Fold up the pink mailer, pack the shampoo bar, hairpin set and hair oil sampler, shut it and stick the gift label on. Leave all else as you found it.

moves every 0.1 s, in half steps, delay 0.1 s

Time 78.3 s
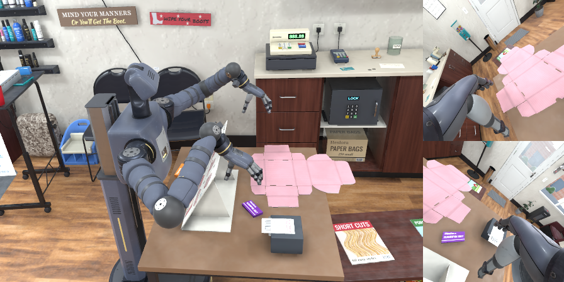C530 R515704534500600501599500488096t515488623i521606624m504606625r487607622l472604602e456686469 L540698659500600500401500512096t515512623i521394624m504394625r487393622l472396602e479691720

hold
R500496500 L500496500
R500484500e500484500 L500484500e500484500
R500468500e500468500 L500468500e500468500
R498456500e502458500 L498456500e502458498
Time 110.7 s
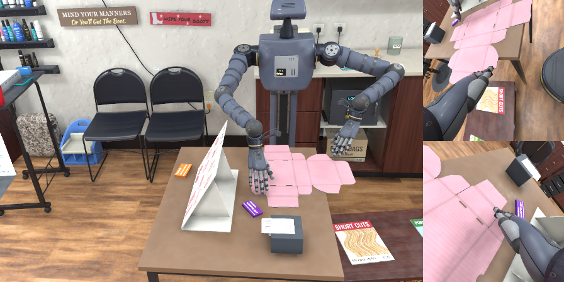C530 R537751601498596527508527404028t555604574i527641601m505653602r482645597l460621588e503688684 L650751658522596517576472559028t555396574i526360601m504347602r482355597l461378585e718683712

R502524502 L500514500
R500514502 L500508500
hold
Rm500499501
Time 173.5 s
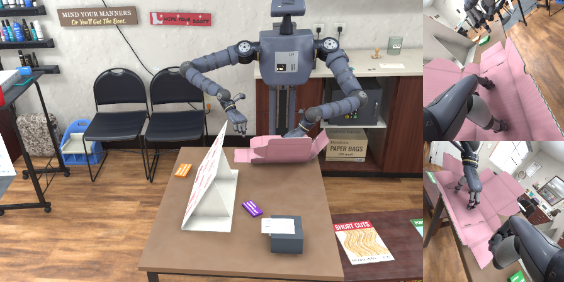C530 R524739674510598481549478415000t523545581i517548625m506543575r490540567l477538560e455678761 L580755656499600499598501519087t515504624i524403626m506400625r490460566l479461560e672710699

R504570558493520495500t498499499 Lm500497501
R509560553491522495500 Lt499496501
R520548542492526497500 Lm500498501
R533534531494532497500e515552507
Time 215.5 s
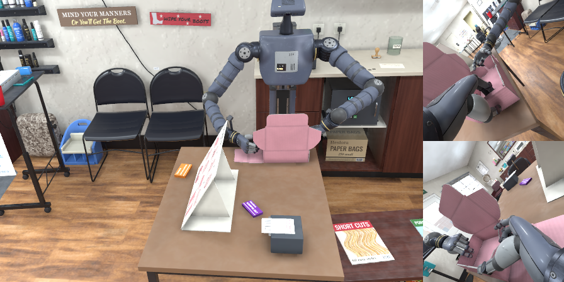C530 R548741659600506495494504400063t518492624i515597626m506543575r490540567l478539560e483725761 L599749656479598497598520492011t516468624i524442625m506442625r490457557l478460555e692697702

Rt486502498 L498540500t499499500i500498500m500497500
Lr500501507l501500502
Rt485502498 Lt498499500m500496501r500501508
Lt498497500i500499501m500499501r500501509
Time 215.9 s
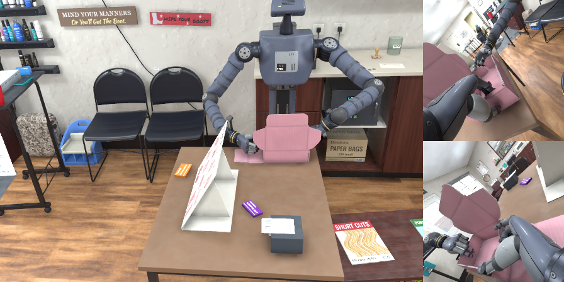C530 R548741659600506495495504400062t518493623i515597626m506543575r490540567l478539560e482725761 L599749656479598497598521492014t516469625i524440625m506440625r490460558l479461558e692697702

Rt486501499i498498500 Lr500501510l500500501
Lr500500511
Lt499496499r500500512
Lr500499512
Ri498498501 Lr500498513
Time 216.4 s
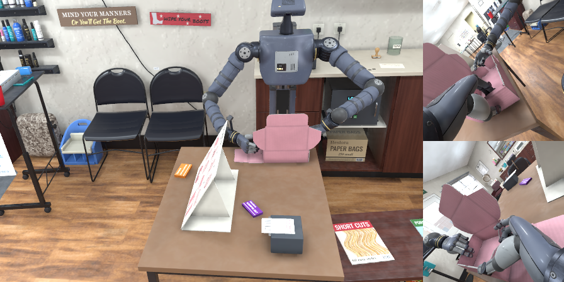C530 R548741659600506495494504400062t517493623i515597626m506543575r490540567l478539560e482725761 L600749656478598497597521493013t515468625i523440626m506440625r491462560l478461559e692697702

Ri498497501 Lr499497513
Lr499497513
Ri498497500 Lt500497499r499496513
Ri498499500 Lr499495513
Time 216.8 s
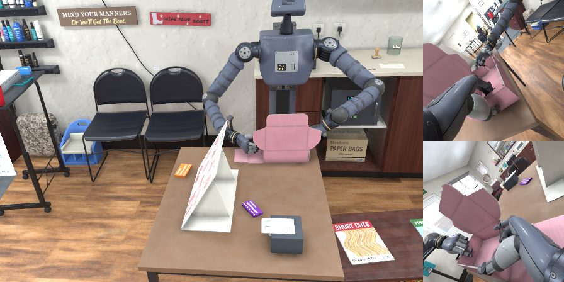C530 R548741659600506495495504400062t517493623i515596626m506543575r490540567l478539560e482725761 L600749656478597496597522493012t514466624i523440626m506440625r490463563l478461559e693697703

Ri498500500
Ri499501500 Lr499494513
Ri499501499 Lr499493513
Ri499502499 Lt501499500r499493513
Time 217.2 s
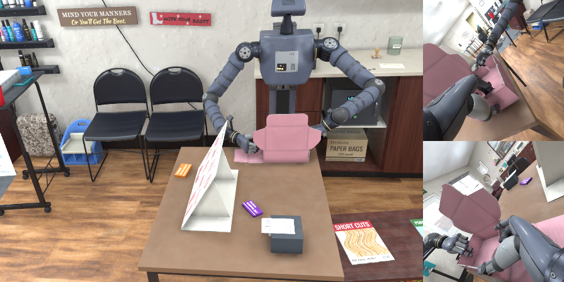C530 R548741659600506495495504400063t517492623i515597626m506543575r490540567l478539560e482725761 L600749656478597496597522493011t514465624i523440626m506440625r490462565l478461559e693697703

Ri499503499 Lt501500500
hold
Ri498502499 Lt500501500
Ri498502499 Lt500501500
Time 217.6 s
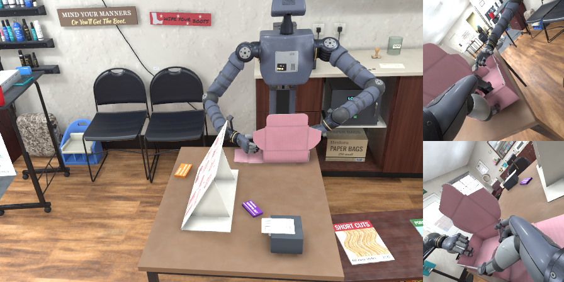C530 R548741660600506495495504400064t517492623i515599626m506543575r490540567l478539560e482725761 L600749656477597496597522494011t515465624i523440626m506440625r490460566l478461559e693698703

hold
Lr500495511
L488538501t500509500i500492500m500492500
Ri499502499 L488528501t500517500i500483500m500483500
L486518501t500524500i500476500m500478500
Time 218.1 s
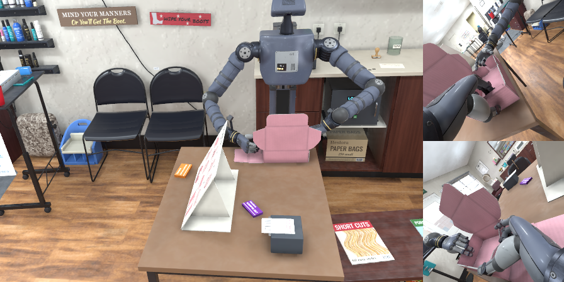C530 R548741660600506495495504400065t517491623i515599626m506543575r490540567l478539560e482725761 L600749656478597497597522493027t515474624i524432626m506432625r491459567l478461559e693697702

L486508501t500526500i500474500m500475500
L488502501t500522500i500479500m500479500
Ri498503499 L488496501i500488499
R498516496 L492492501r499499504e495488490
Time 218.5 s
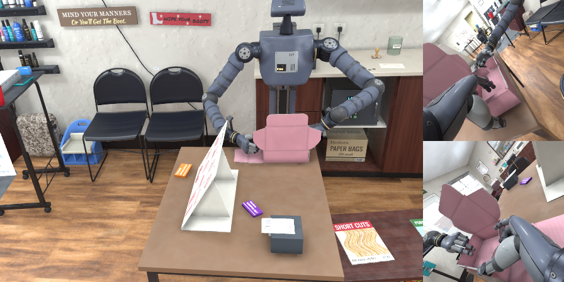C530 R548742659600506495495504400064t518491623i516597626m506543575r490540567l478539560e482725761 L598747657480598501598520493082t515502624i524404626m506405626r490456576l479461559e691697701

Ri497502499 L496484496r500502495e501484492
L498478496r500504494
L498474498r500503493
Ri497502499 L488464497502496496500r500502496
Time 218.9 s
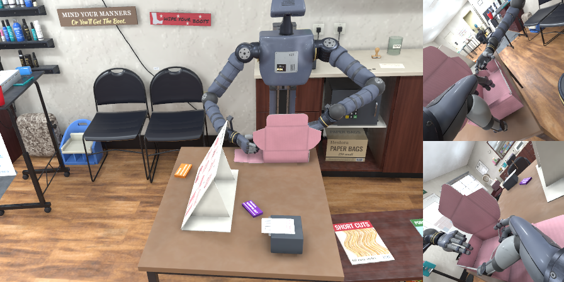C530 R548742659600506495495504400064t518490623i516597626m506543575r490540567l478539560e482725761 L597742657481598501598519493085t515503624i524403625m506403626r490459571l478461559e692693699

L470452497501488492500
Ri497502500 L453456497501482488500r500500498
R496516498i497501500 L445476495502478484500r500500498
L441500494502476482500
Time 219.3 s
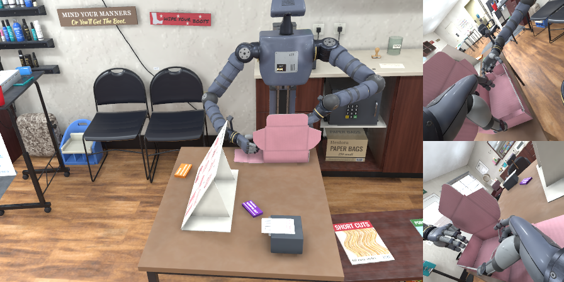C530 R548742659600506495495504400064t518490623i516597626m506543575r490540567l478539560e482725761 L589733657490599500599510505085t515503624i524403625m506403626r490459568l478461559e687687694

L443518494500474482500r500501498
Ri497502499 L457542496501480486500e456498478
Rt485504499i497503499 L480570498e473518495
L496582496500498498500
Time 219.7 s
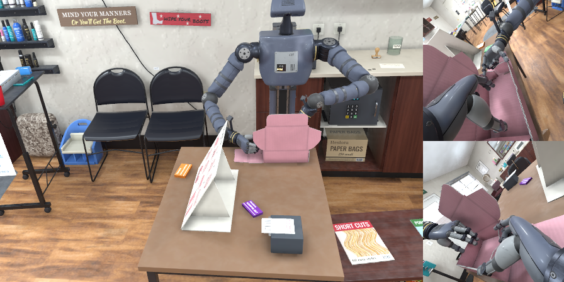C530 R548742659600506495495504400064t518491623i515596626m506543575r490540567l478539560e482725761 L580742656500600500598500518085t515503624i524403625m506403626r490460566l478461559e677688689

Ri497504499 L500574498
Ri497504498 L500556498
L500540498
Ri497504498 L500528498
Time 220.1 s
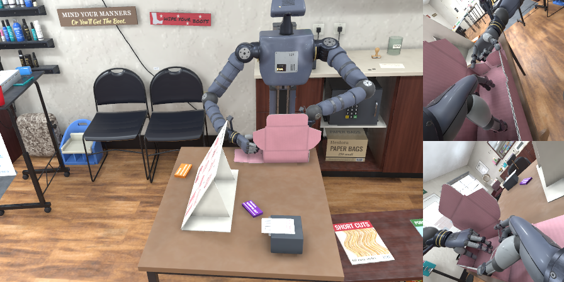C530 R548742659600506495495504400064t518491623i515597626m506543575r490540567l478539560e482725761 L581754656500600500598500519085t515503624i524403625m506403626r490460566l478461559e676694691

Ri497506497 L498524498
Ri497508497 L500524498
Ri497509496
Ri497510496 Lm500497501
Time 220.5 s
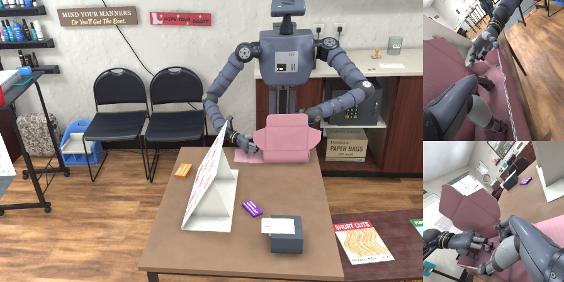C530 R548741659600506495495504400064t518492623i515600626m506543575r490540567l478539560e482725761 L580755656499600499598501519085t515505624i524403625m506406625r490460566l478461559e675695691

Ri497510496 Lm500496501
Ri498510496 Lt500498500m500495501
Ri498509496 Lt500497500
R498518496t486502499i498508496 Lm500494501
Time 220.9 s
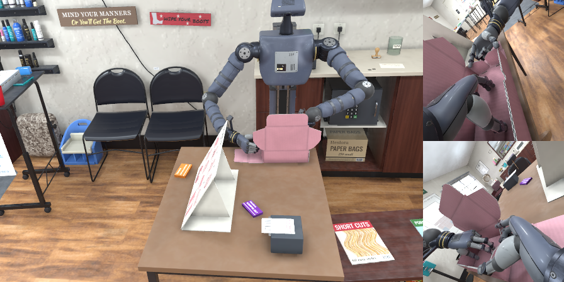C530 R548741659600506495495504400067t517492623i515604624m506543575r490540567l478539560e482725761 L580755656499600499598501519085t515505624i524403625m506406624r490460566l478461559e675695691

L504522498t500497501
Ri497508496
Rt486502499 Lt501497501m500493501
Lm500493502
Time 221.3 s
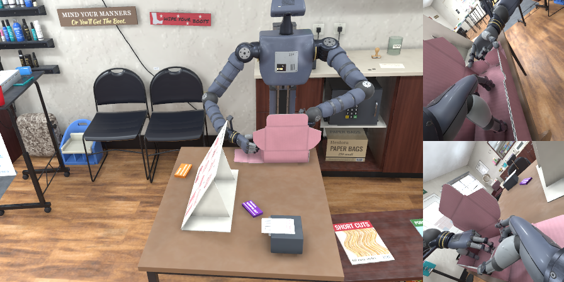C530 R548742659600506495495504400067t518492624i515605624m506543575r490540567l478539560e482725761 L580755656499600499598501519085t515504624i524403625m506405624r490460566l478461559e675695691

Rt487502498 Lt501497501
Lm500492502
Rt487502499 Lt500497501
Rt492501499
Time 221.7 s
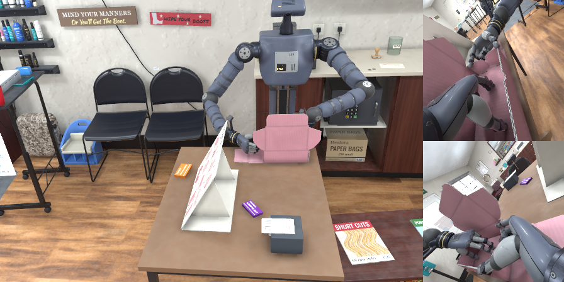C530 R548742659600506495495504400068t518492623i515606624m506543575r490540567l478539560e482725761 L580755656499600499598502519084t515503625i524403625m507405626r490460566l478461559e676695691

Rt494501500
Rt491502499 Lm500491500
Rt492501499
Rt493501499 Lt500497500m499491500
Lm499491500
hold
R484500498499498508500
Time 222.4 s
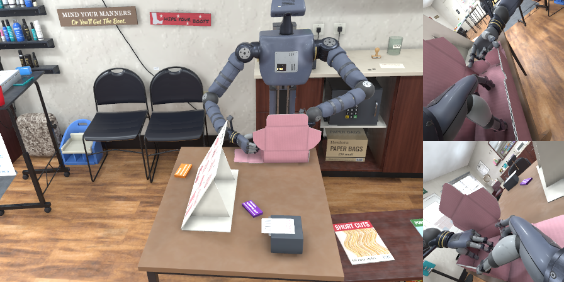C530 R548742659600507495495503400068t520491623i516606624m506543575r490540567l478539560e483725761 L580755656499600499598501519086t515503624i524403625m506402625r490460566l478461559e676694691

R464476504496492518500 Lt500497500
R452466503493486527500
R454474502491482529500t500498501i501500500 Lt499497500m499495501
R456486502491480531500t502496501i502498501e460448482
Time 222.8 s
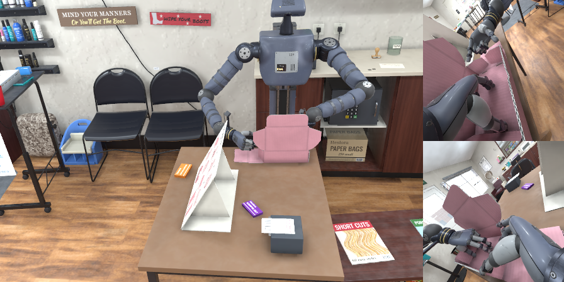C530 R541737661598521501502498400068t513492622i512608622m506543575r490540567l478539560e473716760 L580755656499600499598501519086t516504624i524403625m507402625r490460566l478461559e676695691

R458490502491482531500t501496500e466450483
R462492502491484529500t501498499i502500500 Lm499495501
R470496501492486523500
R480498498495490515500 Lm499496501
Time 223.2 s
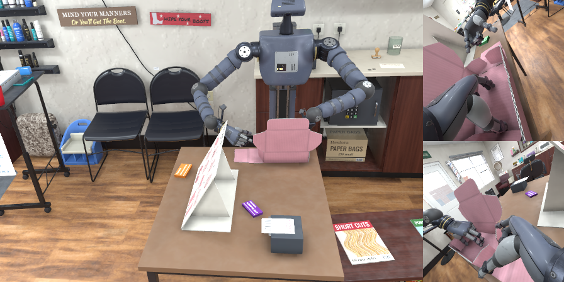C530 R532735662590543511516493401070t515488623i515602625m506543575r490540567l478539560e467707757 L580755656499600499598502519086t516504624i524403625m507402625r490460566l478461559e676694691

Ri500504499 Lt498496501
R498502496
Rt500500501 Lt498495501
hold
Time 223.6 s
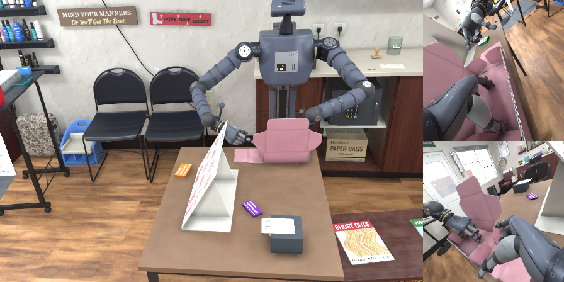C530 R530735663587547513519492402071t515488622i515604624m506543575r490540567l478539560e467706756 L580755656499600499598502519086t515504624i524403625m506402625r490460566l478461559e676694691

Rt500498500 Lm499496501
Rt507503501i500504498m500500501
Rt536526501i502512495m499501517r500499508l500500501 Lm499497501
Rt557557487i507527485m497534547r498512537l499501519 Lt498494501m499497502
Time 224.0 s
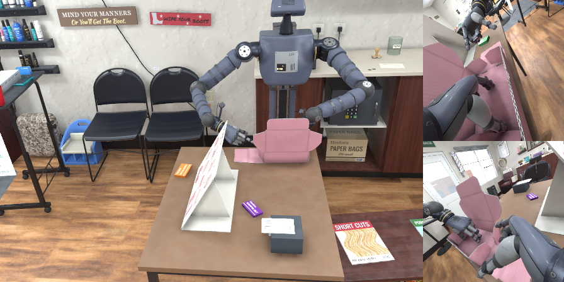C530 R530735663587547513519492402069t520490624i516605624m506543576r490540567l478539560e467706756 L580755656499600499598502519086t515504624i524403625m506402625r490460566l478461559e676694691

Rt550582467i509533478m498587541r494557552l492526542
Rt511588453i509529476m499605507r493599525l483570533
Rt483565461i505515485m501576480r495590494l483578508 Lm499497501
Rt481532481i502504496m501522488r499541485l487552487
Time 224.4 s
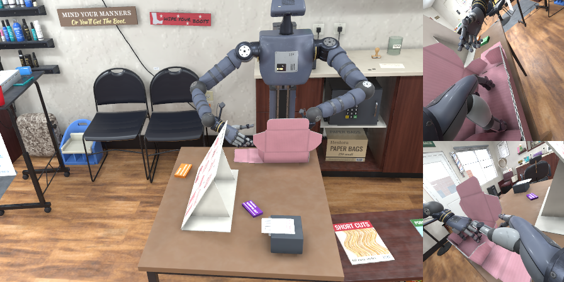C530 R531735663587547513519492402040t576583586i525640601m504637616r483615618l467585605e467706756 L580755656498600499598502519085t515503624i524403625m506402626r490460566l478461559e676694691

Rt489509496i499495506m500501499r500509493
Rt497492507i493473521m499477514r501489507l498504496 Lm499498501
Rt492478513i490441528m499427511r502450515l502479512
Rt482464511i493421519m502403477r506412491l512438507
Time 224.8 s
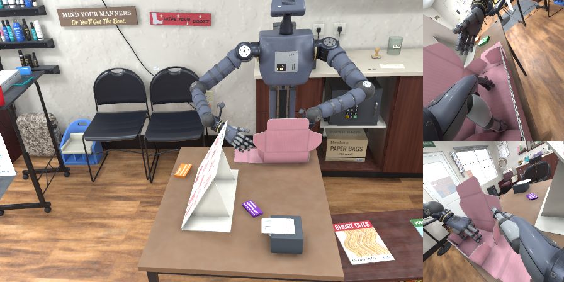C530 R530735663587547513519492402017t558598581i522626613m504634617r483631609l459618590e467706756 L580755656498600499598502519085t515503624i524403625m506402626r490460566l478461559e676694691

Rt470456500i498437506m503427456r506419460l517424478
Rt473464493i500466498m503470460r502456448l513448458
Rt481477493r500490469l508482467
Rt492491496m500498493r501499489
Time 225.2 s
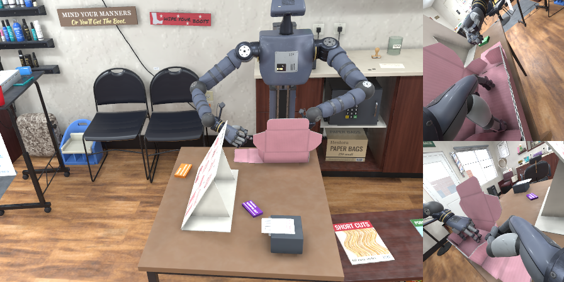C530 R531735663587547513519492402000t529550584i516554626m506545581r489540573l476539568e467706756 L580755656498600499598502519085t515503624i524403625m506402626r490460566l478461559e676694691

Rt496498498i501496499m500499494r501500496l501500495 Lm499499500
R500504498499504508500t498499499i501496499
R504506500496510522500t498498499
R506508499493512531500t499499499
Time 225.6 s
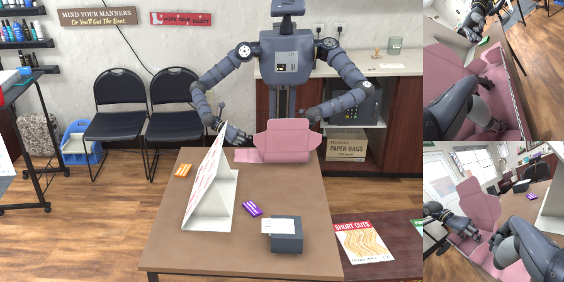C530 R530736663585551511517492402000t522545581i517549625m506543574r490540566l478539560e465703757 L580755656499600499598501519086t515504624i524403625m506403625r490460566l478461559e675694691

R506506499491512531500
R506508501493514531500
R506508501493514531500 Lm499499502
R506506501493512531500
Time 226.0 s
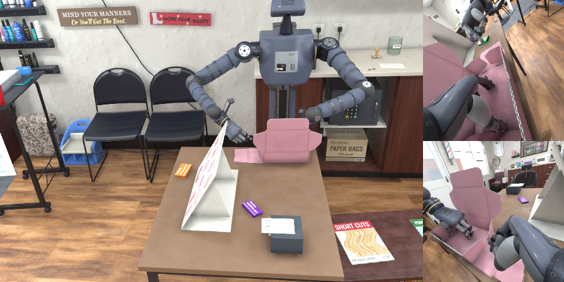C530 R532738663571571499509490401000t521544580i517548625m506543574r490540566l478539560e460694758 L580755656499600499598501519086t515504624i524403625m506403625r490460566l478461559e675694691

R506506501493512531500 Lt499494501
R508508501493512531500
R508510499493512531500 Lm500499501
R506510497491514531500e512526497
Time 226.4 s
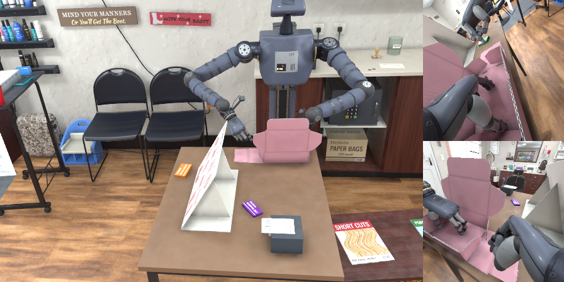C530 R533739664552585489503486401000t521544580i517548625m506543574r490540566l478539560e460694758 L580755656499600499598501519086t515504625i524403625m506403625r490460566l478461559e675694691

R506510497491514531500
R506510499491514533500 Lt499494500
R508510499491514533500
R512512499493514531500
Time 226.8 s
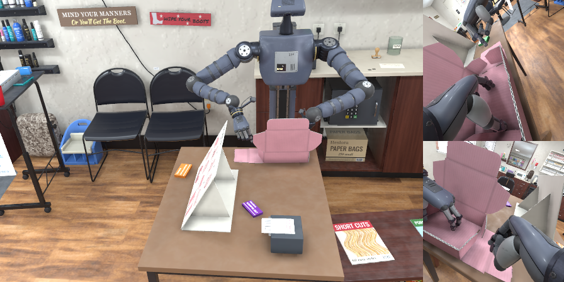C530 R533741664529593479497479402000t521544580i517548625m506543574r490540566l478539560e464702756 L580755656499600499598501519086t515503624i524403625m506403625r490460566l478461559e675694691

R514512499493512531500 Lm499500502
R522518498493512531500
R534526497493512529500 Lt499493501
R545526492496508518500 Lt499494501
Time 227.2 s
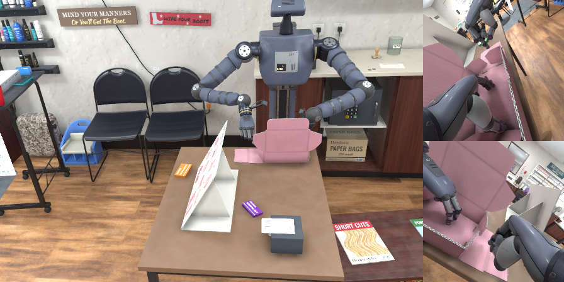C530 R537744665504596472493472404000t521544580i517548625m506543574r490540566l478539560e474713751 L580755656498600499598502519085t515503624i524403625m506403625r490460566l478461559e676694691

R551520485501504508500
R551512485504500504500e544526461 L504524500t499495501
R551506491506500499500e541520464
R550504501506500499500e537520472
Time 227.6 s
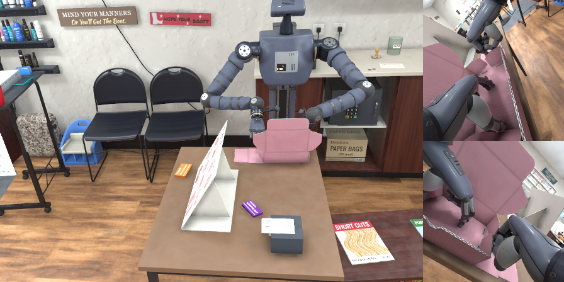C530 R547747663497596472493472404000t521544580i517548625m506543574r490540566l478539560e484720743 L580755656498600499598502519084t515502624i524403625m506403626r490460566l478461559e676694691

R550506513506500499500 Lt499495501
R540506520 Lm499499501
R533508527t500498501
R525512532 Lt500496501
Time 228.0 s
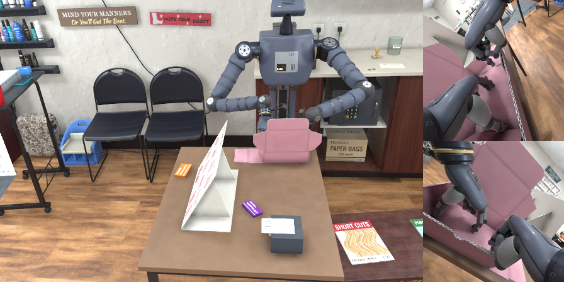C530 R557747665498597474492474404000t521547579i517548625m506543574r490540566l478539560e490724740 L580755656499600499598502519084t515503625i524403625m506403626r490460566l478461559e675694691

R519516532t501497502
R501516510
R471514471498498500500t501496502 Lm499499500
R441514454496500500500t501496502
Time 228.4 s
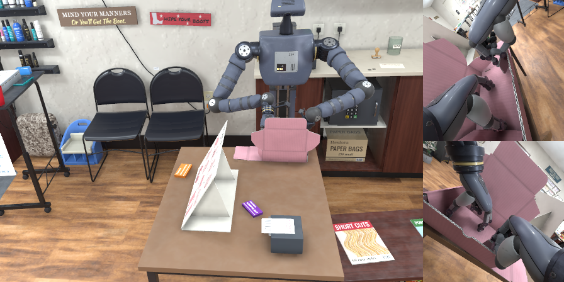C530 R558746668498597475493475403000t521546579i517549625m506543574r490540566l478539560e490724741 L580755656499600499598501518084t515502625i524403625m507403626r490460566l478461559e675694691

R422504463494500501500t500497502e442464522 Lt500497500
R415502478494500501500e437458530 Lt500497500
R415502478494500501500t496498501i500497499e443460532 Lt499498500m499501501
R432506460t494499501i500497499e463468514 Lt496503499m499502501
